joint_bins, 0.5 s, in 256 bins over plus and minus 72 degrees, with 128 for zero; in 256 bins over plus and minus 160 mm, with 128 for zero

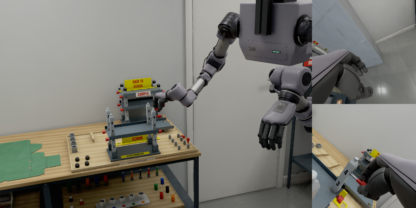R joints -38 40 105 -23 -90 122, 198 -613 1076, 0 -40 -91, -11 -91 40, 11, tips 15 34 124, 22 59 125, 5 59 126, -12 43 56, -28 40 51. L joints 13 12 127 11 -102 7, 480 310 1250, 0 0 -100, -100 0 0, 38, tips 15 -21 124, 23 -73 125, 5 -73 125, -13 -74 122, -34 -74 109. Torso joints 726. Base. Camera 1428 912 1738, -59 -74 -31, -77 63 -4

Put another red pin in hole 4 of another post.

134 128 124 128 130 125 0 128 128 128 128 128 128 128 128 128 128 128 128 128 128 128 128 128 128 128 128 128 100 128 128 128 128 128 128 128 128 128 128 128 128 128 128 128 128 128 128 128
